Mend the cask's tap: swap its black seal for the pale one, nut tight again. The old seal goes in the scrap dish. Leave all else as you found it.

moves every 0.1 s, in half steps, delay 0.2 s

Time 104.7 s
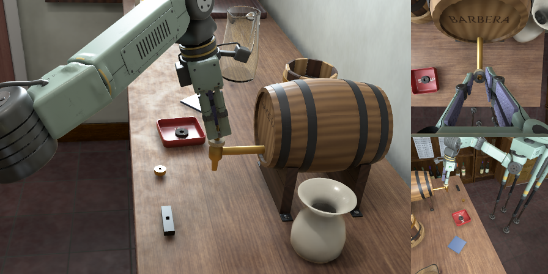C532 R511618454526597504516500401024e444584381

R500508500
R500508500
R500510500
R500512500
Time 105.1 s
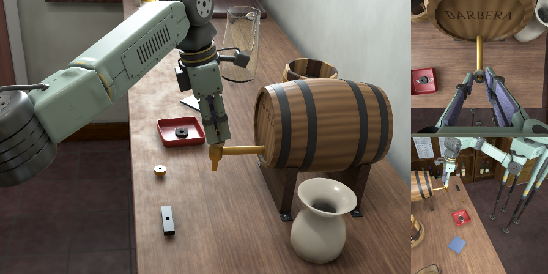C532 R511620454526596504516500401024e444585381

hold
hold
R502502499500500500500
hold
hold
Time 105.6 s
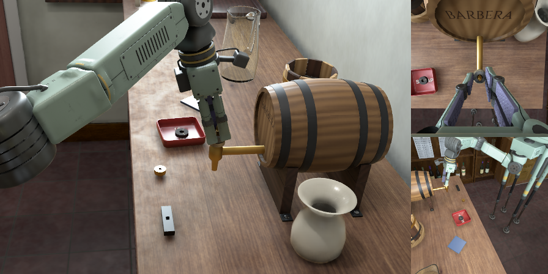C532 R511620454527596505516500401024e444585380

hold
R500500500
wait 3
R500500500500500500514
hold
hold
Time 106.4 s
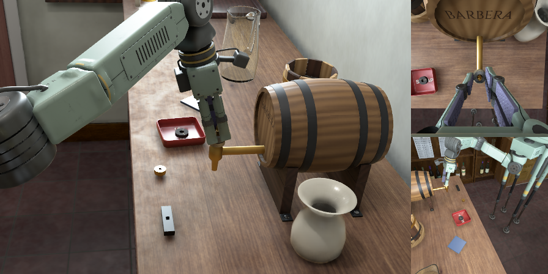C532 R511620453526596505516500401024e444585380

hold
R500500500500500500540
R493500499500500500540
R481500497499500503540
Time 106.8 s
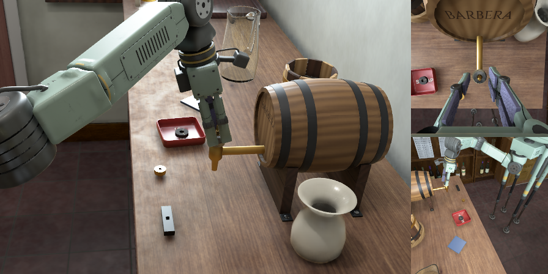C532 R511620453526596505516500401038e444585380

R458494494499500503540
R436490488500500500535
R427498477
R431512466
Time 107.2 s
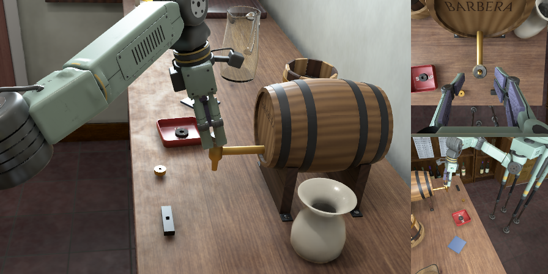C532 R507620453525597504516500401065e442584378

R453536451
R471556436
R482570427
R486574426
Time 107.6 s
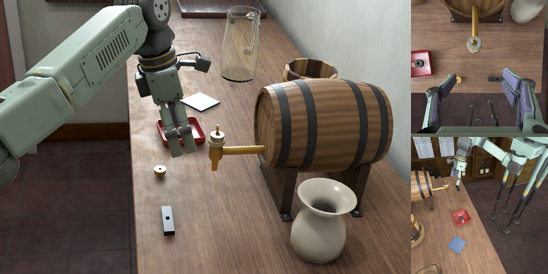C532 R494622446527596504516500401092e434586367

R490574441
R493576457499500503500
R495562478
R499542492
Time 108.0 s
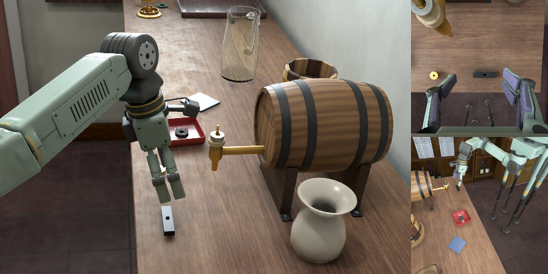C532 R491637432526596505516500401092e425595356

R499520498
R500508500
hold
hold
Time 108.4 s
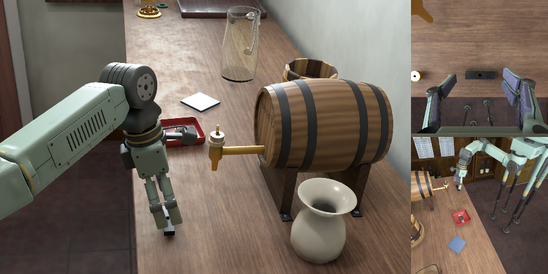C532 R490647429525597504516500401092e423600353

R502506499
R502514499
R502522499
R500526500
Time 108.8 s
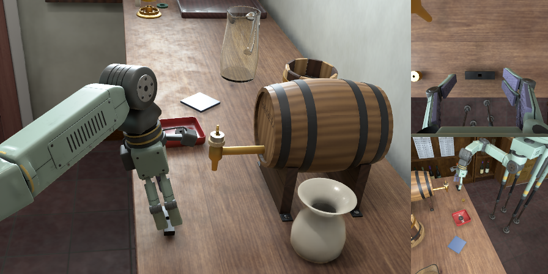C532 R490647429525597504516500401092e424600353

R499524498e498520494
R499518498
hold
R500502500499500498500
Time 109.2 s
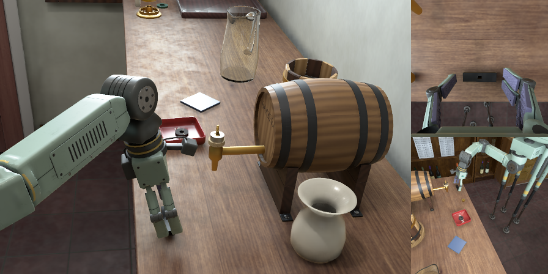C532 R490652429525597504516500401092e424603353

hold
hold
R500500500500500500476
hold
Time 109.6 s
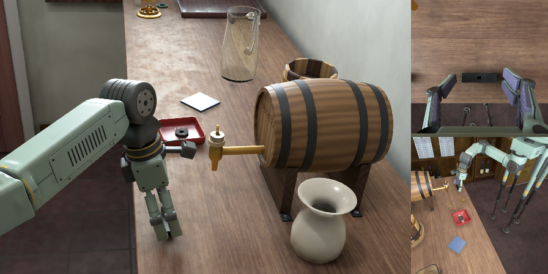C532 R490653429526596504516500401092e423604353

hold
hold
hold
hold
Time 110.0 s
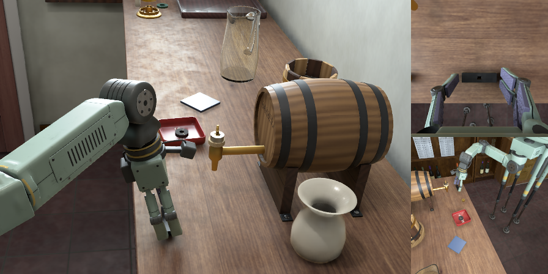C532 R490653429526596504516500401079e423604353

hold
R500500500500500500495
hold
R500490500
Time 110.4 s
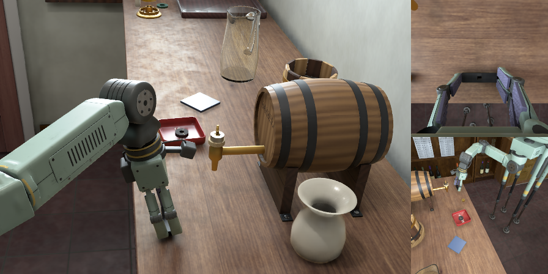C532 R490653429526596504516500401071e423604353

R501476502
R503452503
R507434506
R512418512
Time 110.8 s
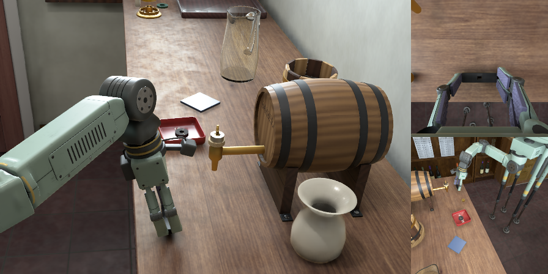C532 R490651429526596504516500401071e423603353

R518408521
R523406527
R527406532
R530408535
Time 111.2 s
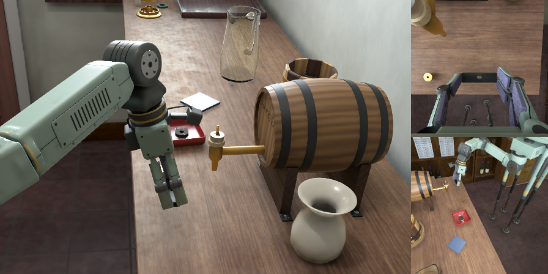C532 R493635431526596504516500401071e426594356

R534414538
R541436545
R550456557
R552482560
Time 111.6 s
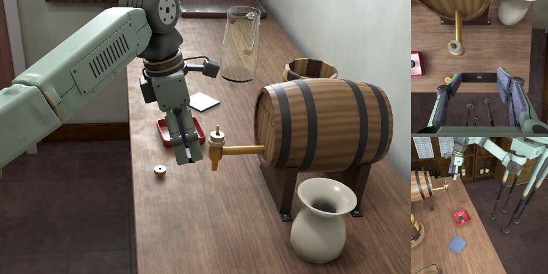C532 R499616438526597504516500401071e432584366

R551496559
R537508541
R520512522
R508510509
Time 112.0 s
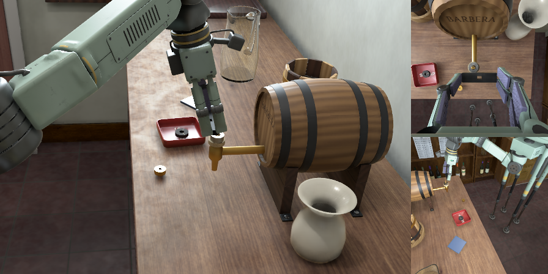C532 R509610450525597504517500401071e441579380

hold
hold
hold
hold
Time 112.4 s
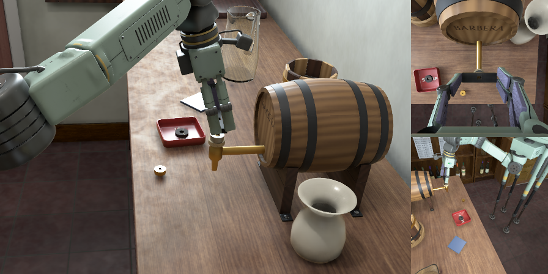C532 R512612453526596504516500401071e443580383

R499502498
R500504500
R500508500
R500510500
R499512498
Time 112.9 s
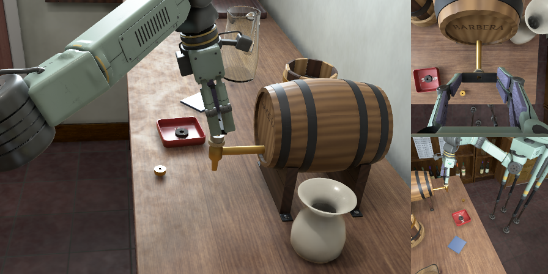C532 R512613453526596504516500401071e443580382

R500512500
R500512500500498500500
R500512500
R500510500500494500500
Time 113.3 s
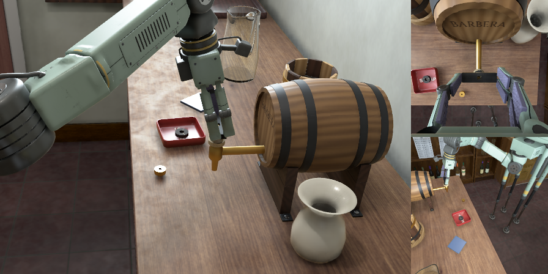C532 R512615453526596504516500401071e443581382

R500508500500492500500
R499508498500490500500
R499506498500490500500
R499506498500492500500
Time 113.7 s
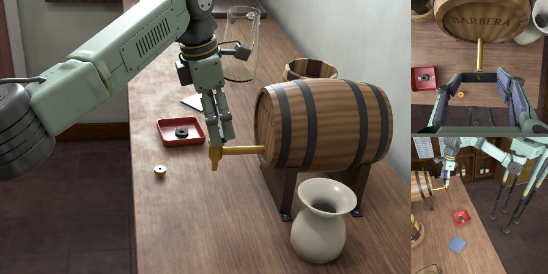C532 R512617453526596505521500402071e443583381

R502504499
R502504499
R502506499
hold
hold
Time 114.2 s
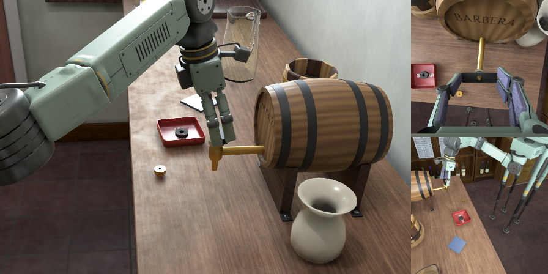C532 R512618453526596507525500403071e443584380

R500500500
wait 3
R500500500500500500514
hold
hold
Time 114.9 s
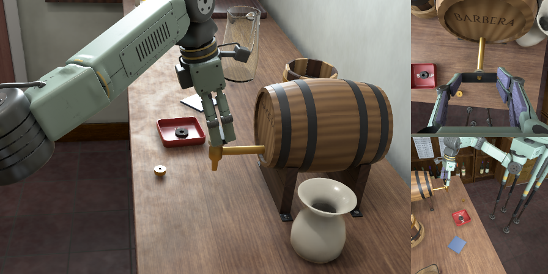C532 R512618453526596507525500403071e443584380

hold
hold
hold
R497500499
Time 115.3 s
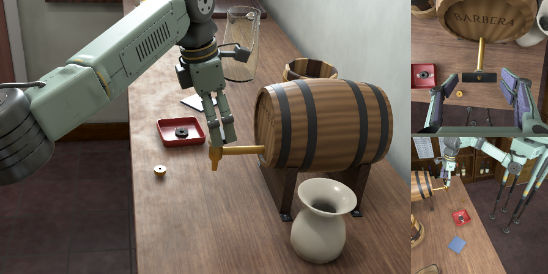C532 R512618453526596507525500403085e443584380

R487496495
R470492491
R444488485
R428494485499500503500
R426508495498496505500
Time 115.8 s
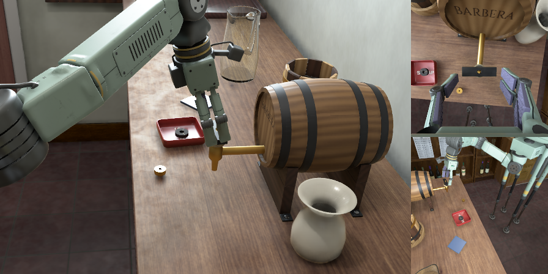C532 R507617452526596507525500403085e442583378

R435528515497490512500
R449554537493486520500
R458572555491482524500
R462582564491480525500
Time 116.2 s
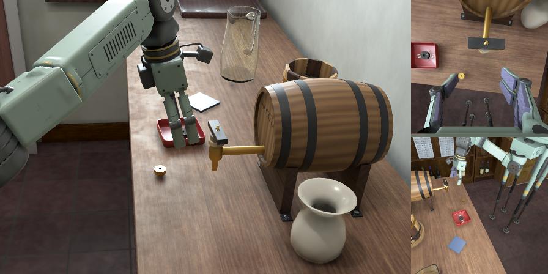C532 R493620453521598506529500404085e437583372

R467582560492482523460
R476582545494486518500
R484574529497490512500
R492556512
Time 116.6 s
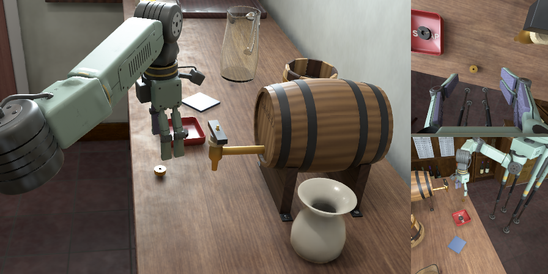C532 R486636465504600501542499409082e446588382

R497534503
hold
R500502500
hold
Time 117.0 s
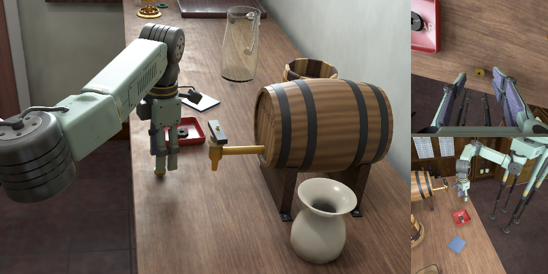C532 R484647467500600500544500410050e449594384

hold
R500508500
R501516502
R501524502
R500526500
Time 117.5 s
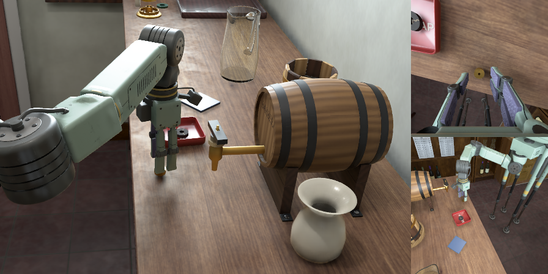C532 R484648467500600500544500410045e449594384

R500524500
R500516500
R500510500
R500504500
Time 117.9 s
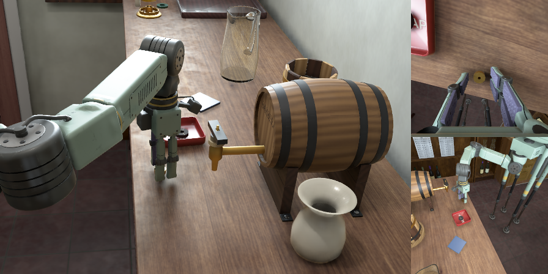C532 R484653467500600500544500410045e449597384

hold
hold
R500500500500500500475
hold
hold
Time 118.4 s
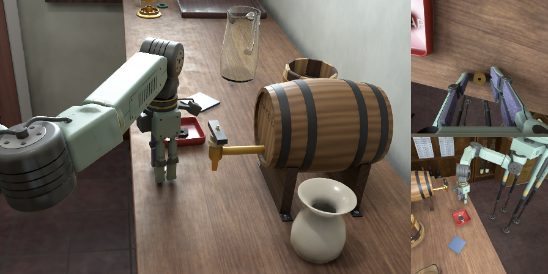C532 R484653467500600500544500410045e449597384

hold
hold
hold
R500492500
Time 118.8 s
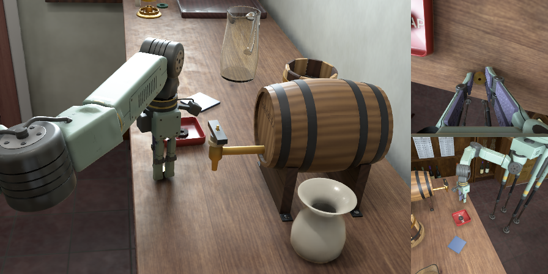C532 R484653467500600500544500410024e449597384

R500480500500500500496
R504454498e500486504
R507428497
R516406491
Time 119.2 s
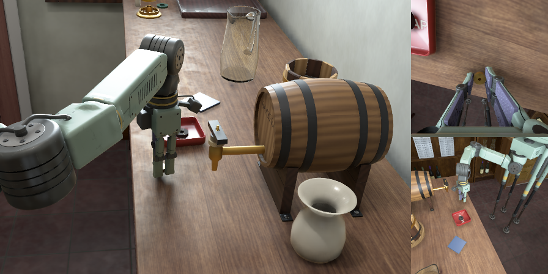C532 R484651467500600500544500410023e449596384

R527394486
R534392483
R540392481
R547404478
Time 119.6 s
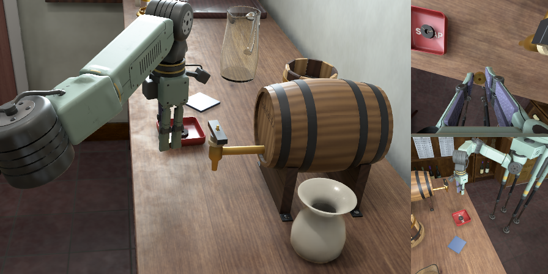C532 R488631465500600501544500410023e448589386

R558420473
R572444465
R581474461
R574498464
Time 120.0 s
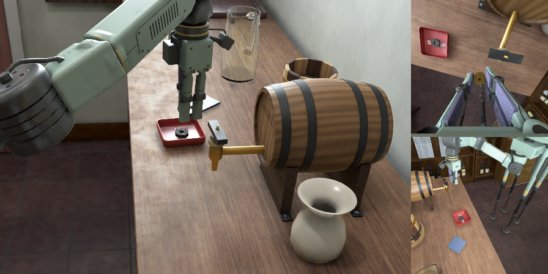C532 R499612460499600501544501410023e447580391

R549512477
R525512487
R508508494
hold
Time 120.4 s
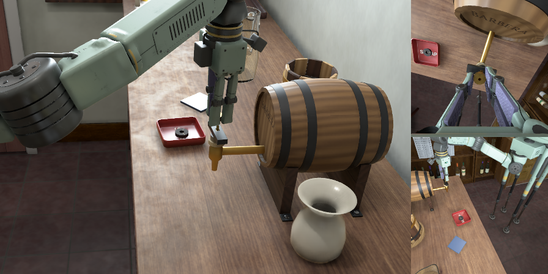C532 R512612454499600501544501410023e449580396

R500502500
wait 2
R501502502
R501506502
R501510502
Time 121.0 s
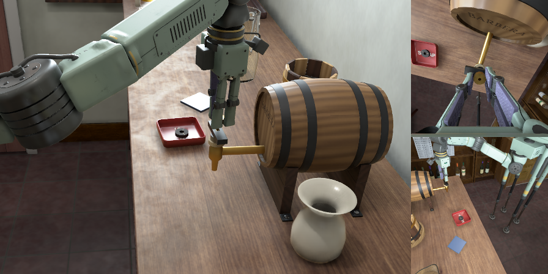C532 R512612454500600500544500410023e449580395

R500512500
R500510500
R500510500
R500506500
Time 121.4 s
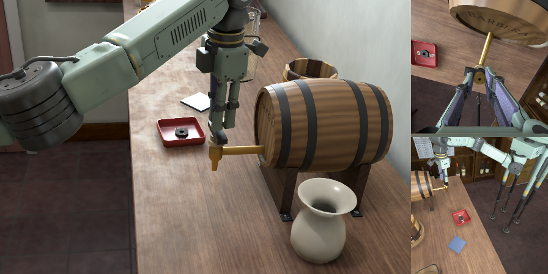C532 R512614454500600500544500410023e450581395

R500508500
R500500500
hold
hold
hold
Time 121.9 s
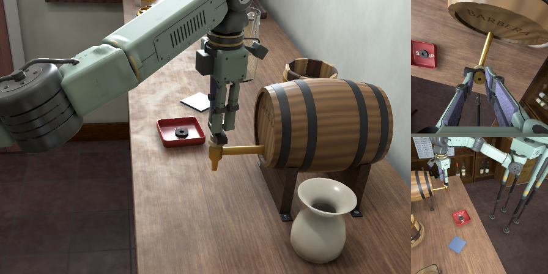C532 R512615454500600500544500410023e450581395

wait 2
R500500500500516500500
R500502500500532500500
R500502500500542500500
R500502500500546500500
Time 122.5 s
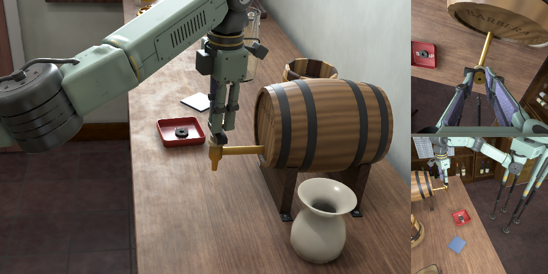C532 R512615454500600500541500409023e449581395

R500502500500566500500
R500502500500588500500
R500502500500600500500
R500502500500602500500
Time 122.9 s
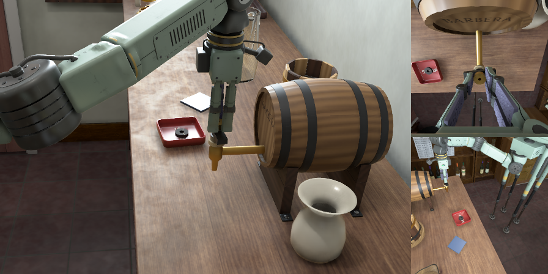C532 R512615454500600500506500400023e449580395

R501502502501602502500
R501502502501602502500
R499502503500602500500
R499502503500602500500
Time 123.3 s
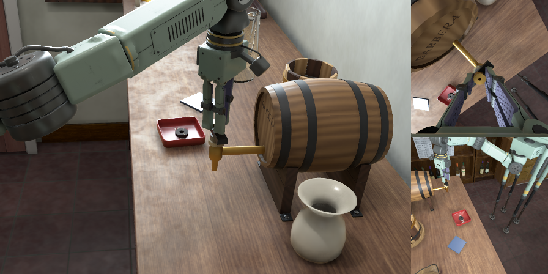C532 R512615454500600500439500421023e448577395

R499502503500602500500
R501502502500602500500
R502502504500602500500
R502502504500596500500
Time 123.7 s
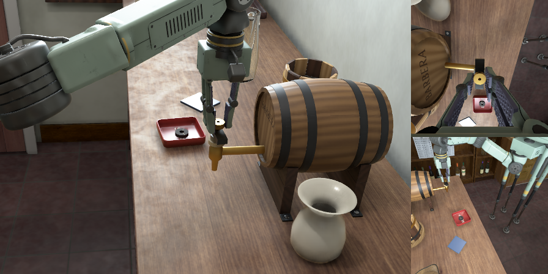C532 R512615453500600500402500483023e446573395

R502502504500562500500
hold
R502502504502504499500
hold
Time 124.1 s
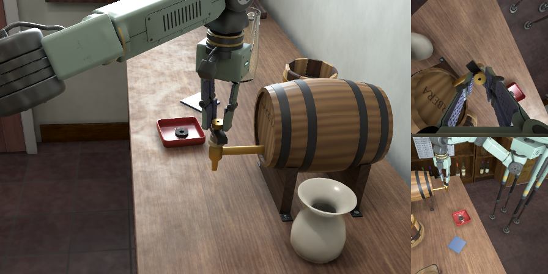C532 R512615453500600500410500543023e444570396

hold
R501500502500498500513
R501500502500490500500
R501500502502452499500
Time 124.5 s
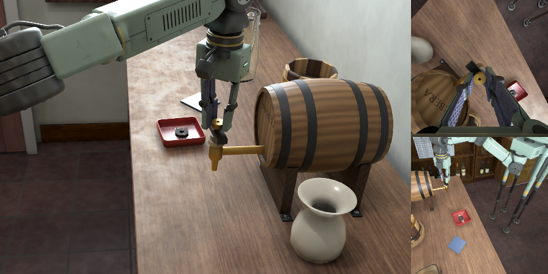C532 R512615453500600500411500545023e444569396

R500500500502412499500e509524492
R499500498500390500500
R500500500500384500500
R501498502500384500500
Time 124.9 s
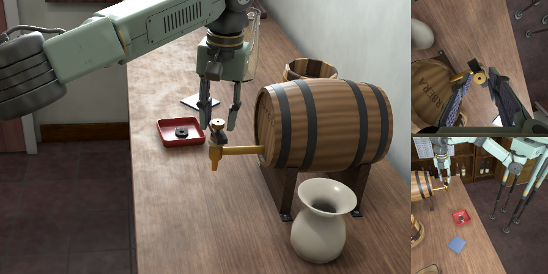C532 R512615454500600500401500515036e445572395

R500500500500386500500
R500500500500384500500
R499502498500384500500
R500500500499382498500
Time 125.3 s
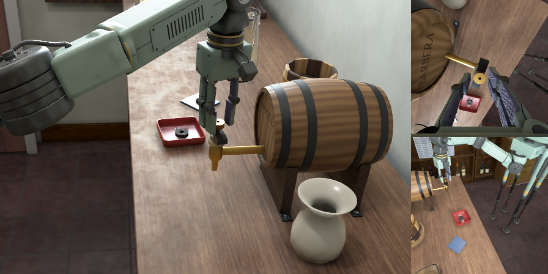C532 R512615454500600500421500438036e447576395

R500500500499382498500
R500500500500384500500
R502500499500384500500
R500500500500384500500
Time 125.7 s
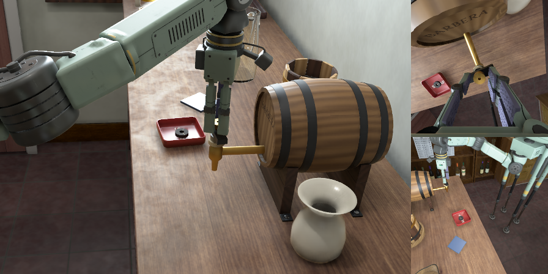C532 R512615454500600500492500400036e448579395

R500502500500384500500
R500500500500384500500
R500500500500386500500e503502501
R500500500500384500500e498494501
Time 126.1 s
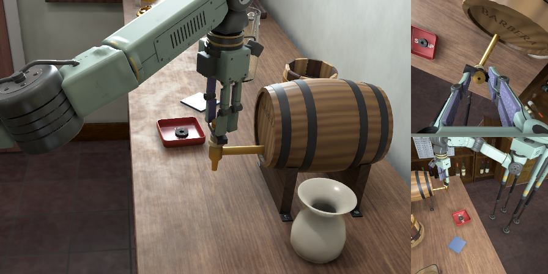C532 R512615453500600500568500427036e450582395

R500500500500384500500
R500500500500384500500
R500500500500382500500
R500500500500384500500e497492499
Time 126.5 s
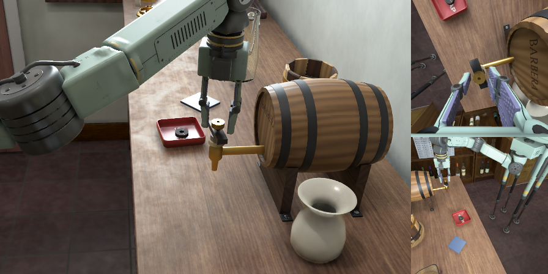C532 R512615453500600500600500499036e450582395

R500500500500384500500
R500500500499384498500
R500502500500386500500
R500500500500384500500e500502500
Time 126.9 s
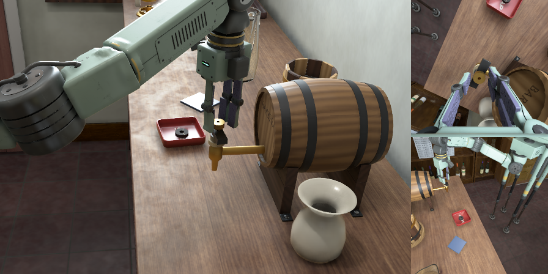C532 R512615453500600500567500574036e450582395

R500498500500390500500e493486499
R500500500500430500500
R500500500
R501502502500496500500
